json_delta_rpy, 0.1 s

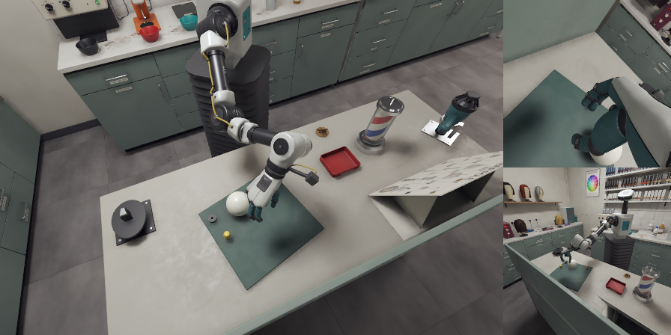R 384 -695 165, 7 -4 -100, -48 -88 0, 46, tips 15 16 125, 23 77 125, 6 78 125, -10 40 66, -21 39 60. Base. Camera 469 -988 841, -22 52 -82, 94 34 -4

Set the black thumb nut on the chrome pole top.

{"arm": {"position": {"x": -24.6, "y": -9.7, "z": -10.8}, "rotation": {"roll": 0.4, "pitch": 0.6, "yaw": -6.0}}}
